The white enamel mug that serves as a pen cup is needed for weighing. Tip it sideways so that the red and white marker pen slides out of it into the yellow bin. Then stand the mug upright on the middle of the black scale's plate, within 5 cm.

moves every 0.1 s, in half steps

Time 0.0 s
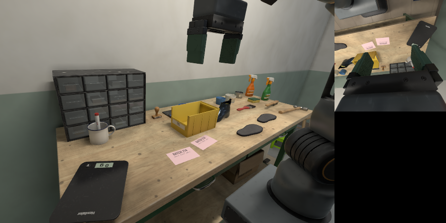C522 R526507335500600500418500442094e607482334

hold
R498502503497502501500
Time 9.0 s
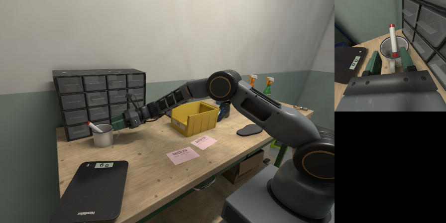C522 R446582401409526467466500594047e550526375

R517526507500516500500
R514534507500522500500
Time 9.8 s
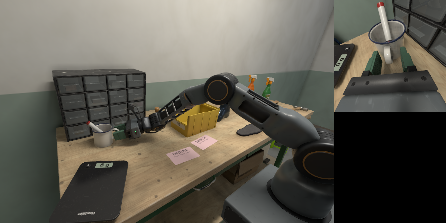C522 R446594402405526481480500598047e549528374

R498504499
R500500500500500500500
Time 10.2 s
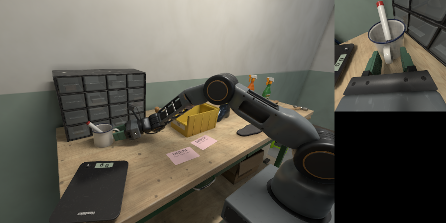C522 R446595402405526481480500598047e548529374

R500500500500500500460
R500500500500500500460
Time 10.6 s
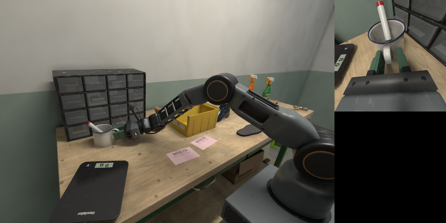C522 R446595402405526481481500598028e548529374

hold
hold
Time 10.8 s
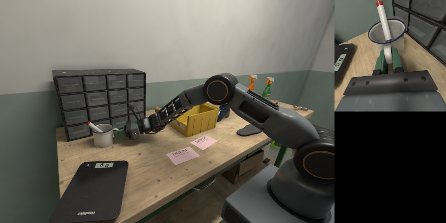C522 R446595402405526481481500598014e548529374

hold
hold
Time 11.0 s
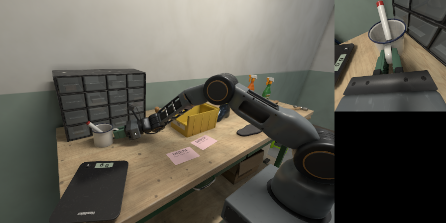C522 R446595402405526481480500598013e548529374

hold
R500496500
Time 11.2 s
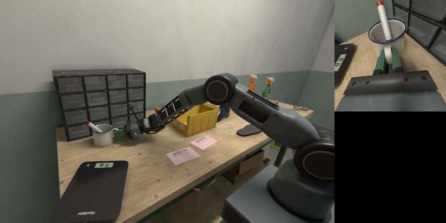C522 R446595402405526481480500598013e548529374

R500486500
R501472498
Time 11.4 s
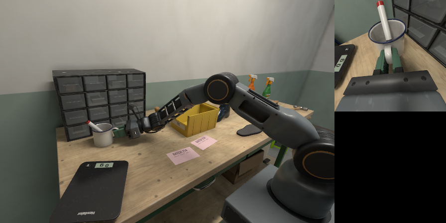C522 R446593402405526481481500598013e549528374

R503454495
R504444493
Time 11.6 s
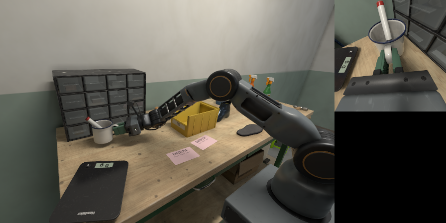C522 R446588401405526481481500598013e550525373

R506446492
R504460493
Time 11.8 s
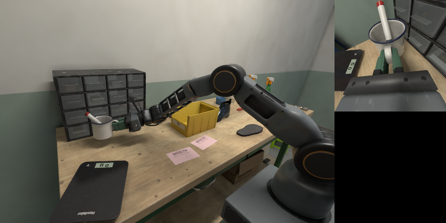C522 R447583400405526481481500598013e551521372

R502478497
R501492498
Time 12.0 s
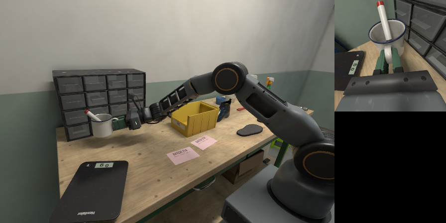C522 R447581400405526481481500598013e552519371

hold
hold
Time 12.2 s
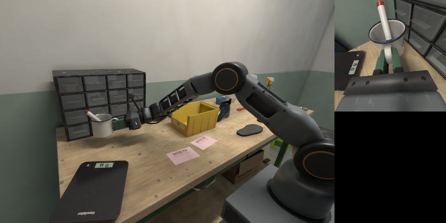C522 R447581400405526481481500598013e552519371

R503484502
R511470505499500502500
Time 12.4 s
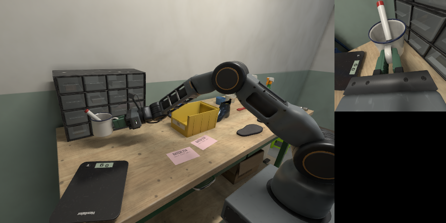C522 R447579400405526481480500598013e553518371

R531452508491504503500
R550446512479510503500
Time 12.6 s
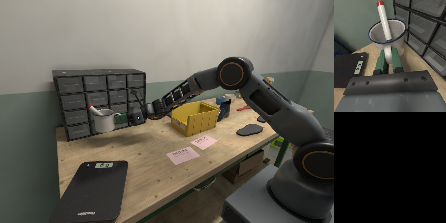C522 R451574401405524482483504598013e555515370

R560450514471514505500
R564462511467516507500
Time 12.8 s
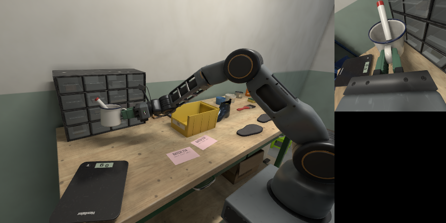C522 R458569402403521485488515598013e560509369

R568468514465516506500
R574470515463516505500
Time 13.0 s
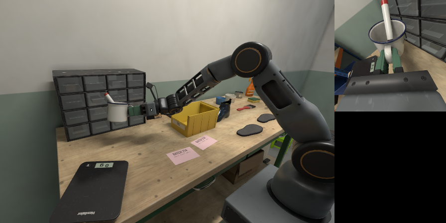C522 R465566404402518488494528596013e565505369

R583472519463516505500
R592474525465516506500
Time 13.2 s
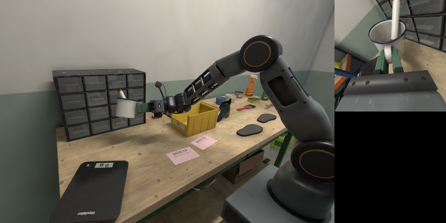C522 R474563406401515492499540592013e570501368

R598474529465516506500
R600474530465516506500
